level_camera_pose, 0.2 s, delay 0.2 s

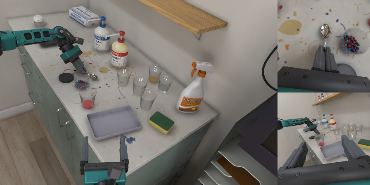R -18 495 345, -13 0 99, 99 0 13, 88. L -187 658 880, 59 77 -24, -38 0 -93, 6. Camera 689, 10 65 75, 99 -16 0
R495624336487500599599500513088 L453665470559577476462500407006

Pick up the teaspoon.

L453667470559577476462500407018
